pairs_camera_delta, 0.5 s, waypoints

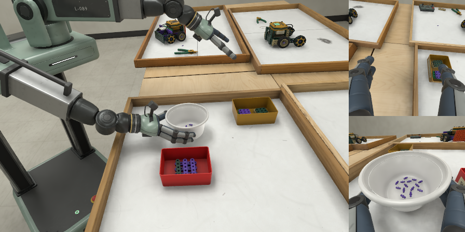R 32 31 785, 95 5 31, 23 55 -80, 107, tips 0 -64 146, 12 63 147, -12 58 147. L 197 -249 884, 81 47 36, 3 58 -82, 126, tips 0 75 145, 12 -74 146, -12 -74 147. Camera 524, -8 -81 -58

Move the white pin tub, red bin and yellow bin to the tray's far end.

R: position x=-53 y=-22 z=+34 rotation rx=-2.5 ry=-25.0 rz=-18.1 grip=-15 thumb thumb_x=+0 thumb_y=+5 thumb_z=+1 index index_x=+0 index_y=-3 index_z=+1 middle middle_x=+0 middle_y=-7 middle_z=+1 | L: position x=+0 y=+0 z=+0 thumb thumb_x=+0 thumb_y=+0 thumb_z=+0 index index_x=+0 index_y=+0 index_z=+0 middle middle_x=+0 middle_y=+0 middle_z=+0
